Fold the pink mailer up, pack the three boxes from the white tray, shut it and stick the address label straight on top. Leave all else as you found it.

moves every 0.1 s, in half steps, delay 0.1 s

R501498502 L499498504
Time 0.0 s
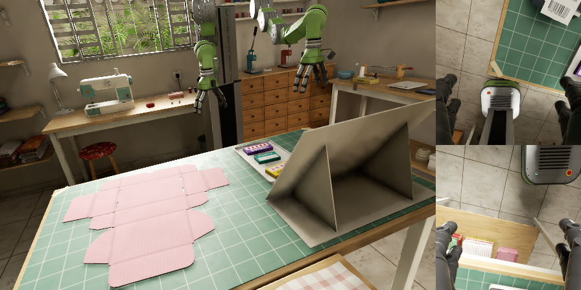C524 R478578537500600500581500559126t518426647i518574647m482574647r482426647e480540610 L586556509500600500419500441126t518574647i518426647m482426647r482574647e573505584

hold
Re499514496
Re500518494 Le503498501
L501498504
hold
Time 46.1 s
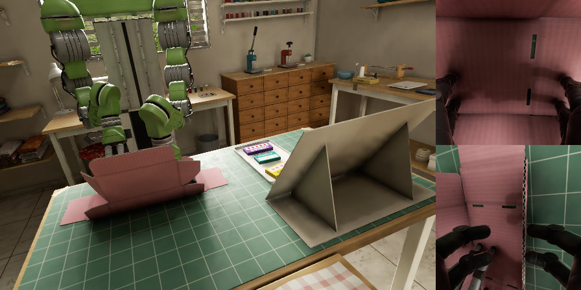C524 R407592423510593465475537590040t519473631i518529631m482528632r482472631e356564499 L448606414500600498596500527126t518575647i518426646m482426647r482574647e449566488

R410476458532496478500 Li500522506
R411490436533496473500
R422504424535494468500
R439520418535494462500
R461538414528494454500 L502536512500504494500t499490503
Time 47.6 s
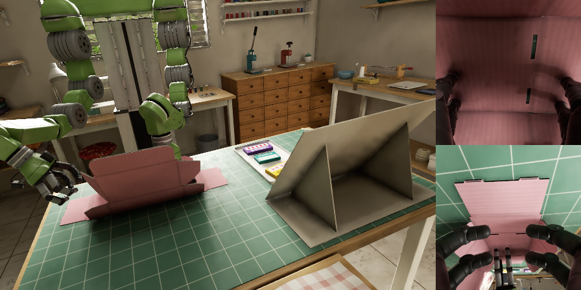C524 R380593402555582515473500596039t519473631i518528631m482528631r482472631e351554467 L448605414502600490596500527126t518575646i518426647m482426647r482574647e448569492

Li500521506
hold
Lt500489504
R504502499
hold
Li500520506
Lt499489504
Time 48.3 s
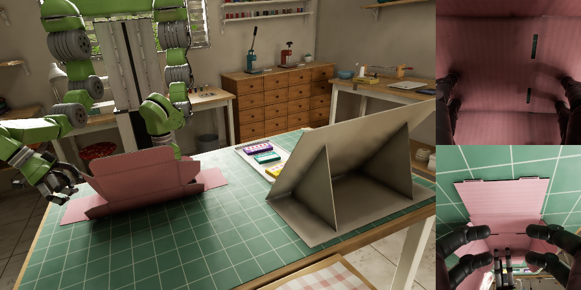C524 R380594402555582515473500596039t519473631i518528631m482528631r482472631e351554467 L448605414502599490596500527126t519575647i518427647m482426647r482574647e448569492

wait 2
Rt500493504i500506504m500506504r500493504 Li500520505
Rt500472509i500528511m500528511r500472511
Rt500447505i500555507m500555507r500445507 Li500519505
Rt500442495i500564494m500564494r500436494
Rt500455487i500545488m500545488r500455488
Ri500524487m500524487r500476487
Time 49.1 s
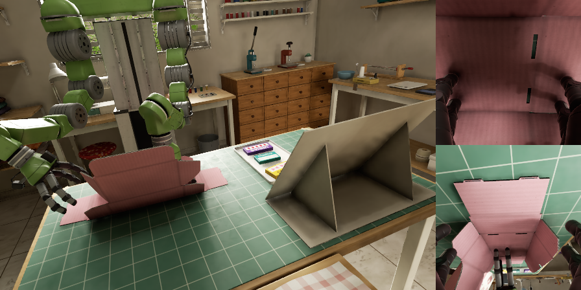C524 R380594402555582515473500596126t519414635i518588638m482588637r482412638e351554467 L448605414502599490596500527126t519575647i518427647m482426647r482574647e448569492

Rt500491494i500509494m500508494r500492494
Ri500504497 Lt499489503
Li500518505
R511520496500498500500m500502499
R521542494500496500500
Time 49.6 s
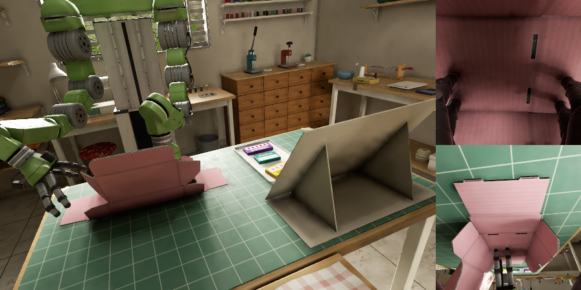C524 R380594402555582515473500596126t519400627i518602629m482601630r482398629e351554467 L448605414502599490596500527126t519575646i518426647m482426647r482574647e448569492

R531542497
R537528504
R530516506
Li500518505
Lt498489504
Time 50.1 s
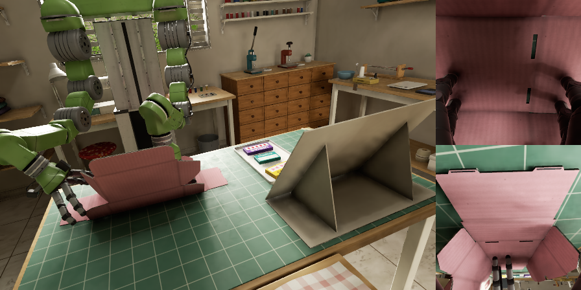C524 R387602402555582516472500596126t519400627i518602628m482603629r482398629e354558468 L448605414502599490596500527126t519575646i518426647m482426647r482574647e448569492

hold
Rt500503505i500497504m500497503r500503504
Rt500513511i500491507m500488509r500509507
Rt500519514i500487509m500487509r500513509
Rt500514510i500487509m500487509r500504503
Rt500512507i500487508m500487508 Lt499488504
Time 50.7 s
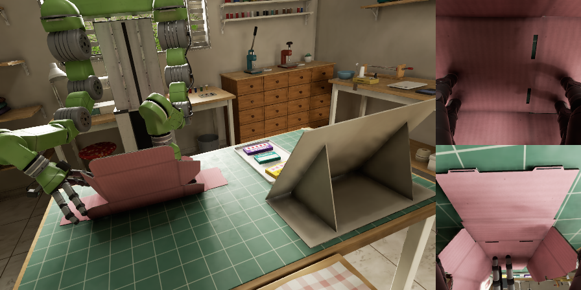C524 R387601402555582516472500596126t519407635i518597633m482597634r482401632e354558468 L448605414502599490596500527126t518575646i518427647m482426647r482574647e448569492

Ri500486507m500486507r500513508
Rt500504502i500486507m500486507r500513509 Li500517506
Rt500502501i500487505m500486506
Rt500502501i500489504m500486506
Ri500492502m500486505 Li500517505
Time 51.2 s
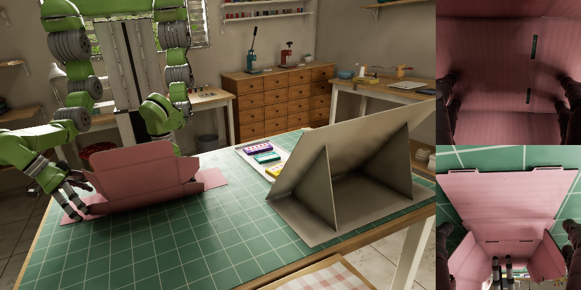C524 R387601402555582516472500596126t519423644i518575646m482579644r482411639e354558468 L448605414503599490596500527126t518575647i518426647m482426647r482574647e448569492

Rt500502501i500493502m500485505 Lt500489504
Rt500502501i500494501m500485504
hold
hold
hold
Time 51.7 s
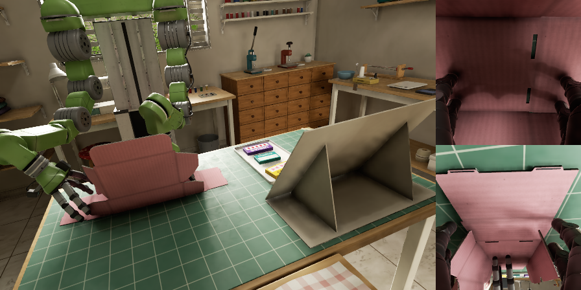C524 R387601402555582516472500596122t519426646i518564648m482563649r482413641e354558468 L448605414503599490596500527126t519575647i518426647m482426647r482574647e448569492

hold
R504502499
R506504498
R509504501 Lt499489503
R513504502 Li500516504
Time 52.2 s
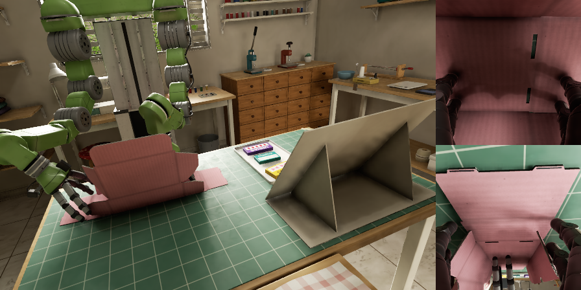C524 R387602402555582516472500596121t519426646i518563648m482561650r482413641e354559468 L448605414503599490596500527126t519575647i518426647m482426647r482574647e448569492

R518502502
R523502505t500504501i500496500
R528502507 Lt499489504i500516505
R532502507t500504501i500496500
R535500509t500504501i500496500
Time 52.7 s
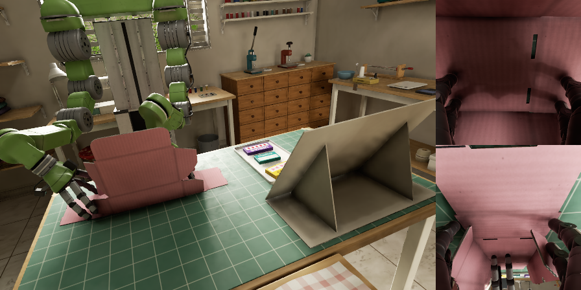C524 R392602404555582516472500596113t519430647i518559648m482560650r482413641e355559470 L448605414503599490596500527126t519575646i518426646m482426647r482574647e448569492

R538500510t500504501i500496500
R538502510t500504500i500496499
R535504509t500504500i500496499 Li500516506
R528504507i500496499e506514506
R519504506t499503500i500495499m500501500e504514505
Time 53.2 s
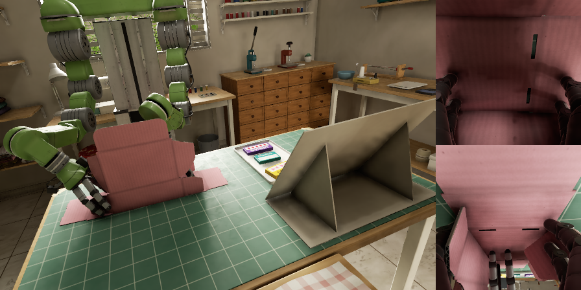C524 R400602406555582516471500596103t519434647i518553648m482558650r482414641e357561471 L448605414503599490596500527126t519575647i518426647m482426647r482574647e448569492

R500502500t499504500i500495499r500501501e499510503 Le497508520
R482502496t498506500
R466502489t499508501r500502501
R459504485500498500500 Lt498490503i500516505
R460500472500488500500t501510501
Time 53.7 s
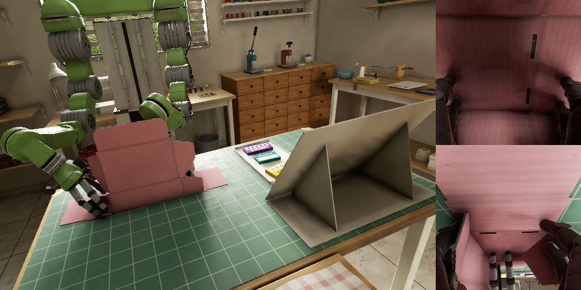C524 R396602405555582516471500596093t517438647i518548647m482558650r482416643e357562470 L448605414503599490596500527126t519574647i518426647m482426647r482574647e448568492

R468500458500478500500t502510501
R485502452501474502500t503510500 L501538510
R497502469501484502500t502508500
Rt500505499
R502500499498500501500t499504498 Lt499490504
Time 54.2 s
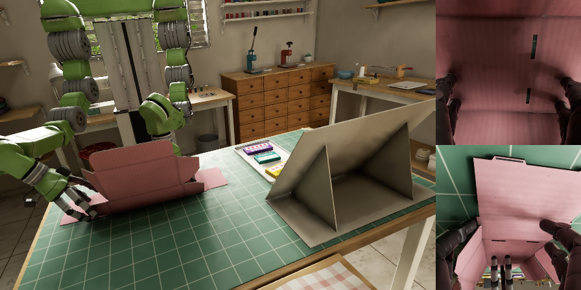C524 R391602397552582525457500590081t520451648i518548647m482559650r482416643e356555458 L448605414502599490596500527126t518575646i518426647m482426647r482574647e448568493

hold
R502502499500500500500t499502499 L502502499500500500500
R501502497t498504498 Li500516504
Rt499502499 L501504497i500512503
Rt500499500i500499500 Lt500495501i500506501
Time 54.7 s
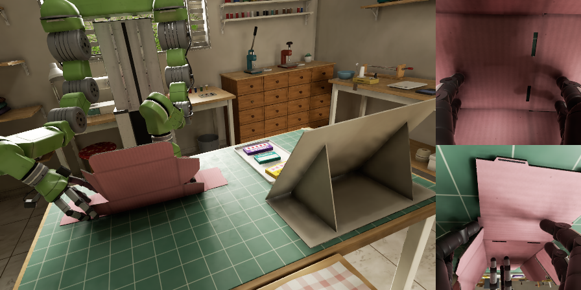C524 R391602396552582525457500590075t518457645i518548646m482559650r482416643e356555458 L448604413501600491596501528120t518570649i518434649m482426647r482574647e449568492

Rt501498501i500498500 Lt500496501i500504501
Rt501499501i500499500 Lt501498500i500502501
R501498497500496500500t500499501 L501522510499502496500t501500500i500501501
R502498493500490500500 L502542516497504492500t501501500i500499500
R500498494500490500500 L500550519499504492500t501502499i500498500
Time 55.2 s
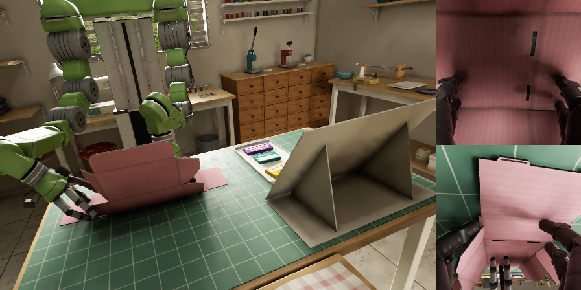C524 R391602396551582526455500589076t519455646i518547646m482559650r482416643e356555457 L448604413502599489596501527119t518569649i518433649m482426647r482574647e448568492

R501502496t500499500 Lt500504498i500497499
Lt500505498i500497499
L500550517t501505498i500497499
Lt501504499i500496499
Rt500495500i500511500m500502497r500506502 Li500496499
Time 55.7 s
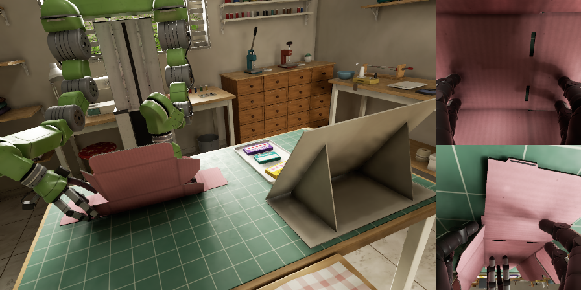C524 R391602396550582528452500588077t519454646i518547646m482559650r482416643e356553455 L448605414503599488596501526126t518572647i518430648m482426647r482574647e448569493

Rt500479500i500517500m500508496r500514503 Li500495499
Rt500477500i500523500m500513497r500510503 Lt501500500
Rt500476498i500518499m500517497r500499500
Rt500481495i500520494m500518494r500488495 Lt501498501
Rt500485492i500519490m500518490r500484490 Lt501497502i500502502
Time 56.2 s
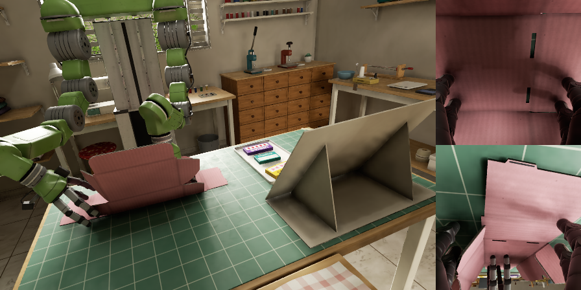C524 R391602396551582528452500588126t519426646i518572646m482574646r482424645e356553455 L448605414503599489597500525126t518576645i518423645m482426647r482574647e448569493

Rt500484489i500520488m500518488r500483488 Li500503502
Rt500481485i500521487m500520487r500481487 Lt502496502i500504502
Rt500485488i500515490m500515490 Li500505502
Rt500491493 Li500506502
Rr500497498
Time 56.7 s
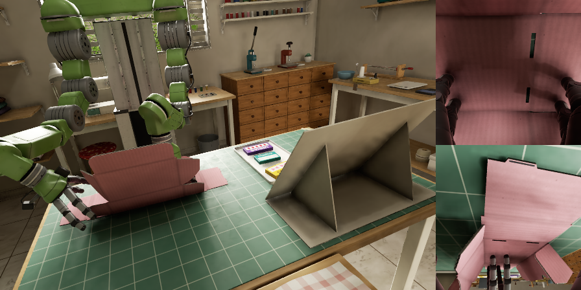C524 R391602396551582528452500588126t519402629i518599631m482599631r482401631e356553455 L448605414504599489597499525126t518575646i518422645m482426647r482574647e448569493

Rt500499499 Li500507503
R498496505508504504500i500501499 Lt502495502i500508504
R492490513519510506500 L501542515
R490486520527512510500 Li500509504
R492484526529514511500 L501540515i500510504
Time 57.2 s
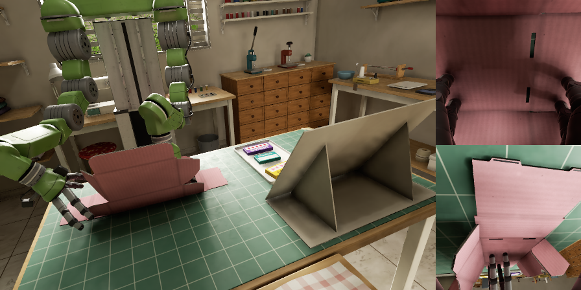C524 R389600398550581532456491590126t519399627i518601629m482601629r482398629e356552454 L448605414504599489597499525126t518575646i518423645m482426647r482574647e448569493

R497484533525514510500 Lt502494502i500511504
R500490540515512507500e499486528 Le497516522
R505500545504512505500e499508551 L502538516i500512504
R512508547494512502500 Lt501493503
R516516545487508498500 Li500513505
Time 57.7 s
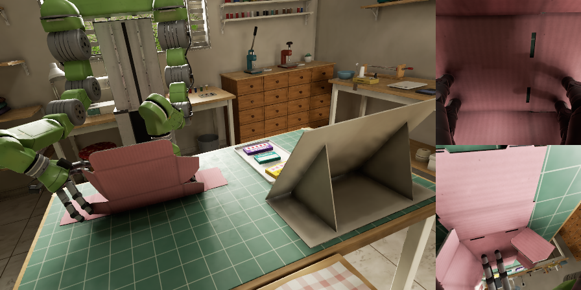C524 R389598407549579537468476592126t519399627i518601629m482601629r482397628e355549460 L448605414503599489597499525126t519576646i518423645m482426647r482574647e448569493

R519520542481502494500 Li500514505
R523522534478500493500 Lt502492503
R527524528478500493500 Lt502492503i500515506
R531520521483498493500 Li500516506
R533512516490498495500
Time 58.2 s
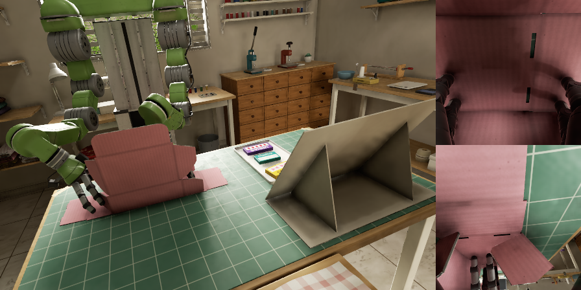C524 R394602416553582521472494596126t519399627i518601629m482601629r482397628e355562479 L448605414504599489597499525126t518576646i518423645m482426647r482574647e448569493

R531506510495498498500 Lt502492503i500517506
R524504508r500502501 Lt502491503i500518506
R510502503500498500500
R489502493r500502501 Li500519506
R471500483 Li500520506
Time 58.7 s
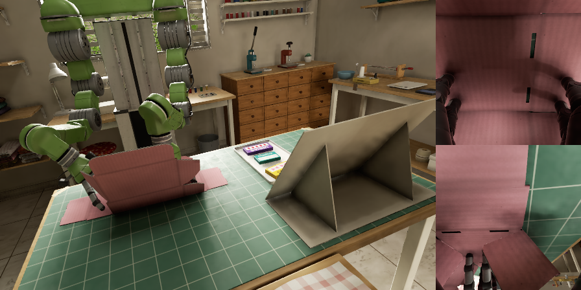C524 R399604418555582516472500596126t519399627i518601629m482601629r482400630e356565484 L448605414503599489597499525126t518576646i518423645m482426647r482574647e448569493

R461500476r500498499
R465500457500494500500r500497498 Lt503490503i500521506
R476498434500486500500 Li500522507
R490494414501476502500
R503488408499468503500 Lt503489504i500523507
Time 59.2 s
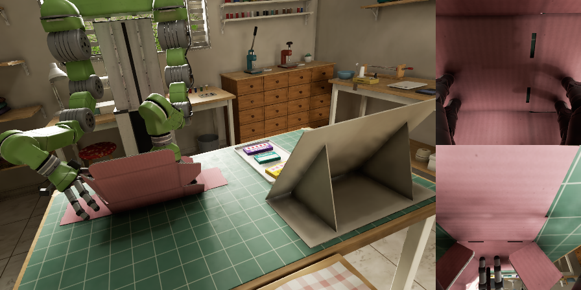C524 R391604407554581521465500594126t519399627i518601629m482601629r482398629e355561473 L448605414504599489597499525126t518576646i518423645m482426647r482574647e448569493

R507488432498476501500 Li500524507
R506492470498490501500
Lt502488504i500525507
hold
Li500526508
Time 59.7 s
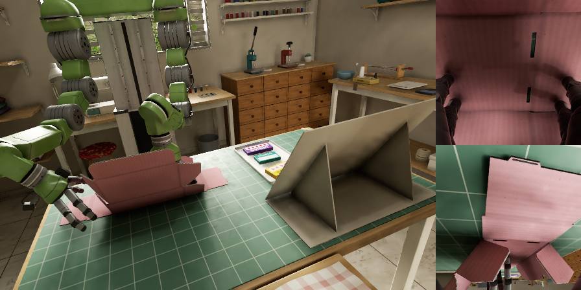C524 R391602395551582528452500588126t519399627i518601629m482601629r482398629e356552455 L448605414503599489597500525126t519576646i518423645m482426647r482574647e448569493

Lt502487505i500527508
hold
R501500502 Li500528508
R501500504
Lt502486504i500529508
hold
Li500530508
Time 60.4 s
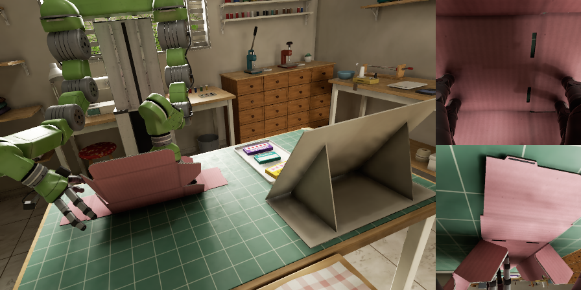C524 R391602396551582528452500588126t519399627i518601629m482601629r482398629e356552455 L448605414503599489597500525126t519576646i518423646m482426647r482574647e448569493

R509502501
R525508506 Li500531508
R540512511 Lt502485505i500532508
R547512513
R540508516 Li500533508
R520502527
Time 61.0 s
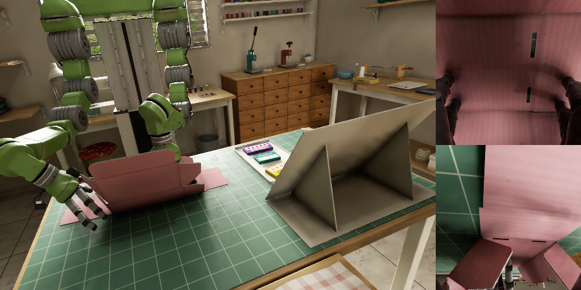C524 R398604398550582528452500588126t519399627i518601629m482601629r482398629e359554457 L448605414503599489597500525126t519576646i518423646m482426647r482574647e448569493

R503502537 Li500534508
R492500543 Lt501484505
R487502547 Li500535508
R486502545500502500500
R492502537501506502500 Li500536508
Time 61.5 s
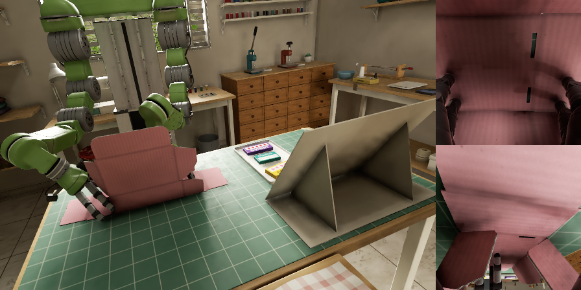C524 R399604407551582527452501588126t519399627i518601629m482601629r482397628e358558466 L448605414503599489597500525126t518576646i518424646m482426647r482574647e448569493

R504500524503512501500 Lt502483505
R517500517502518499500
R522502515500522500500r500503502 Li500537507
R524502513500522500500 Lt502482505
R517502511r500503503 Li500538507
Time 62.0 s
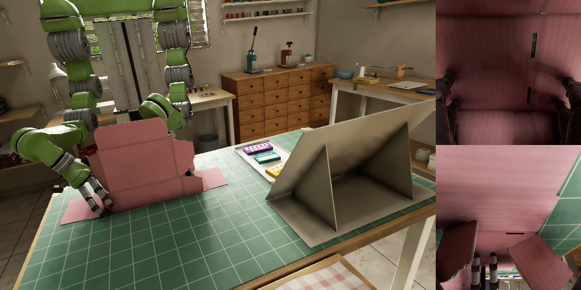C524 R399604412553582521464500593126t519399627i518601629m482601629r482396627e357563476 L448605414503599489597500525126t518576646i518424646m482426647r482574647e448569493

hold
Rr500503502 Lt502481506
R508502504498498501500r500505504
Rr500506504 Lt502480506i500538508
R506502506498496501500r500504503
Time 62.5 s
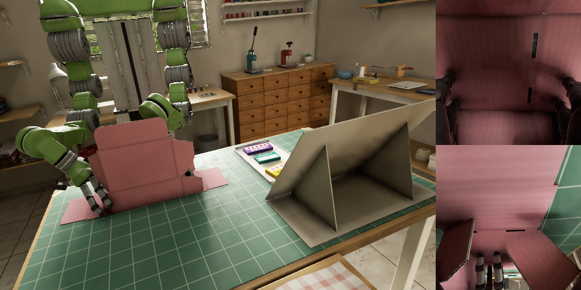C524 R401604413555582516473499596126t519399627i518601629m482601629r482396627e357564479 L447605414502599489597500525126t518577646i518425646m482426647r482574647e448569493

hold
Lt502479506i500539508
R508502504t500504503i500495503m500495503r500502501
R508500497t500510508i500489507m500489507r500501501
R507498491t500512510i500487508m500487508 Lt502479506i500540508
R508496487t500512510i500488508m500502499 Lt502478506i500540507
R507494483t500511508i500490507 Li500541507
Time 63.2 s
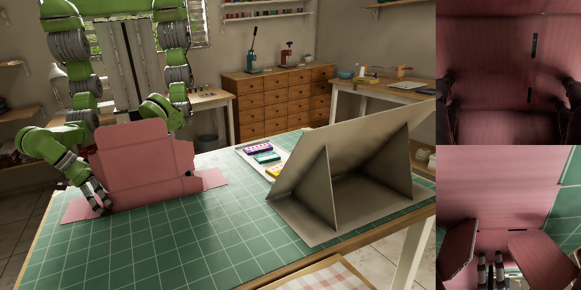C524 R401604412556581516473499596126t519408634i518592635m482593634r482399629e357564477 L448605414503599489597500524126t519576646i518424646m482426647r482574647e448569493

R506494481t500511507i500488508
R504494482t500511507i500488507
R503494484t500508505i500487505 Li500542507
R502494489t500507503i500487503
R502496493t500506501i500490501
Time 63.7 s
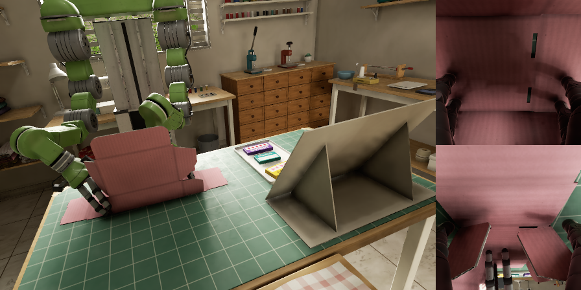C524 R402602408555582517471500596126t519424646i518575646m482599631r482399629e358562473 L448605414503599489597500525126t519576646i518424646m482426647r482574647e448569493

Ri500490500 Lt502478506i500543507
R500498500t500501500i500496500
R500498500i500496500
hold
Rt500501500 Lt501477506
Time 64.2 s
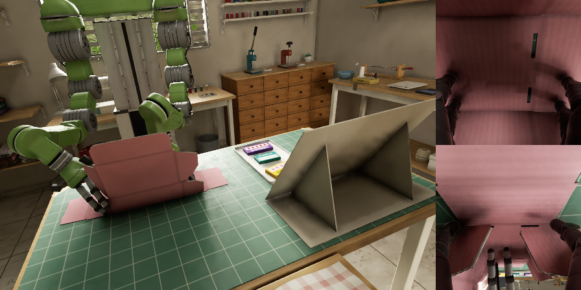C524 R401601407555582516471500596116t519430647i518562647m482599631r482399629e358562472 L448605414503599489597500525126t519576646i518425646m482426647r482574647e448569493

hold
L505540513
R504502499
Lt502477506i500544507
hold
Rt500491496i500498500m500498501r500502501
Rt500498499i500486501m500490507r500510507
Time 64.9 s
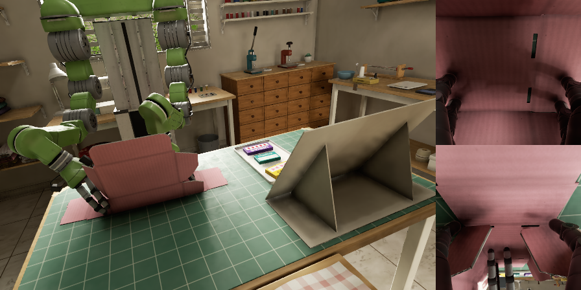C524 R401601407555582516471500596114t519431647i518560647m482599631r482399629e358562472 L448605414503599489597500525126t518576646i518425646m482426647r482574647e448569493

Rt500509503i500471501m500478513r500522514
Rt500523505i500460497m500466516r500533517
R504502501t500520504m500469513r500530514
Rt500523502i500475492m500463509r500537509 Lt502476506
Rt500521498i500482492m500463507r500537507
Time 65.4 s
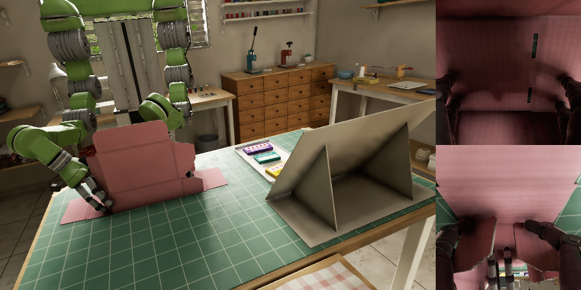C524 R401601407555582516471500596062t519445650i518523646m482574645r482424644e358562472 L447605414503599489597500525126t519575646i518425646m482426647r482574647e448569493

Rt500518497m500462506r500537506 Li500544507
Rt499510497i500503501m500470506r500528506
Rt499499499i500512505m500480506r500517505 Lt501476506
Rt499492499i500518506m500487504r500509503
Rt499489500i500517504m500493503r500504502
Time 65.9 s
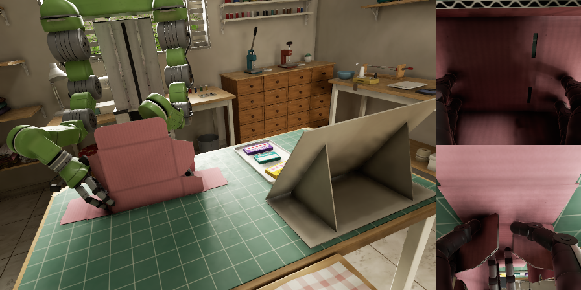C524 R401601407555582516472500596037t519457648i518510640m482573645r482429646e358562472 L447605414503599489597500525126t519575646i518425646m482426647r482574647e448569493

Rt499489500i500515503m500497502r500501501
R504504501i500512501m500500501r500499500 Li500545507
Rt500495498i500531501m500483500r500519501
Rt500496498i500528500m500480500r500521501
Ri500522500m500479500r500523501
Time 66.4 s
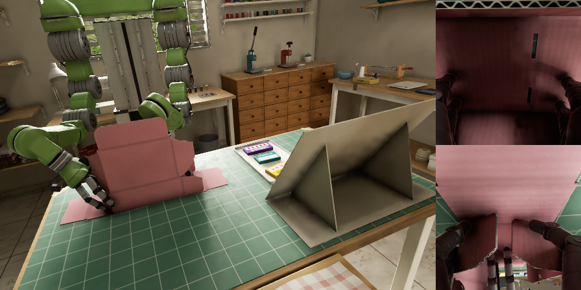C524 R401601407555582516471500596074t518444648i518534646m482574646r482425645e358562472 L447605414503599489597500525126t518575646i518425646m482426647r482574647e448569493

Rm500479501r500525502
R502500499m500477502r500527503 L502502499500500500500
Rm500474503r500529504
Rm500472504r500532505 Li500533503
Rm500469504r500533505 Lt500495501i500519501
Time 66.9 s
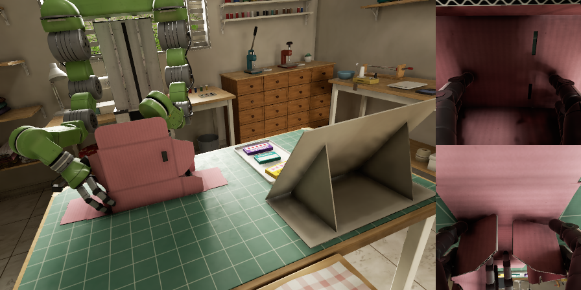C524 R402602407555582516472500596104t518440646i518560647m482571642r482429642e358562473 L447603413501599490597502525097t520560651i518447652m482426647r482574647e448568492

Rm500467504r500535505 Lt499498500i500514501
Rm500465504r500538505 Lt499502499i500509501
R499500498m500463505r500540505 L507534513499500492500t499506499i500505501
R499500496m500461505r500542505 L511556517502498487500t499509498i500501500
R499500496m500458504r500544504 L509562520t499512497i500497500
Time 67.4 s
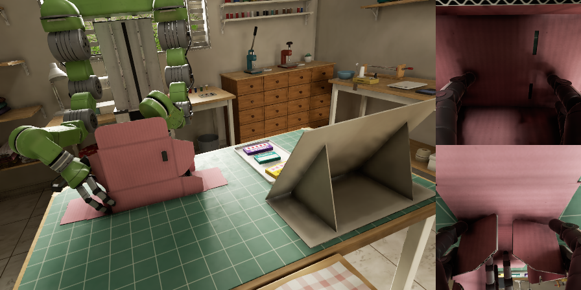C524 R402602407555582516472500596104t518440646i518560647m482571643r482429643e358562473 L447603413501599488597502525096t519559651i518447652m482426647r482574647e448569492

Rm500456503r500547503 Lt499511496i500495500
Rm500454503r500549503 Lt500511496i500493500
Rm500452502r500551502 Li500491499
R501502496m500450502r500553501 Li500489499
Rm500447502 Lt500501500i500488498
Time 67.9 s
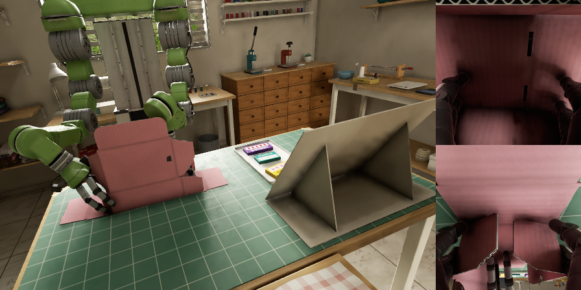C524 R401602407555582516472501596104t518440646i518560647m482572643r482429644e358562472 L449604414499599488596504526119t518575646i518439650m482426647r482574647e449569493

Lt500500501i500486497
L492554513t500498501i500484495
Rm500447501 Li500482494
Lt501497501i500481494
Li500489495
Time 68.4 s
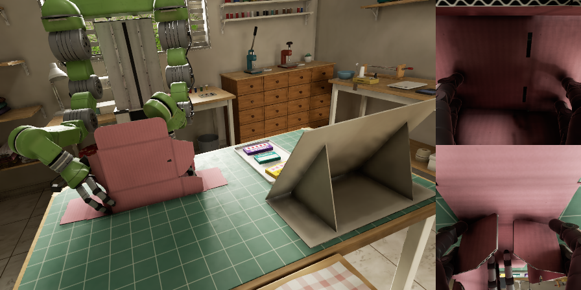C524 R401602407555582516472500596104t518440646i518560647m482571644r482429644e358562472 L449605414501599489597502526126t517577645i518428647m482426647r482574647e449569493

Lt503493503i500498499
Lt503492504i500502501
Lt503492504i500504502m500501500
Lt503491504i500506503
Li500508504
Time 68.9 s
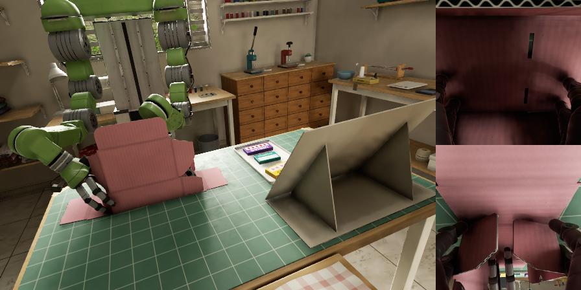C524 R401602407555582516472500596104t518440646i518560647m482572644r482429644e358562472 L449606414505599488597498525126t517578645i518416643m482425646r482574647e448569493

Lt503490504i500510505m500502501
Lt503489504i500512505
Li500514506
Lt503488504i500516506
Lt503487504i500518506m500503501
Lt503486505i500520507
Lt503485505i500521508
Lt503484506i500523509
Lt503483506i500525509
Lt503482506i500526510m500503502
Lt503481506i500528510
Lt503480506i500530510
L501538515t503479506i500532510
L501518515i500533510
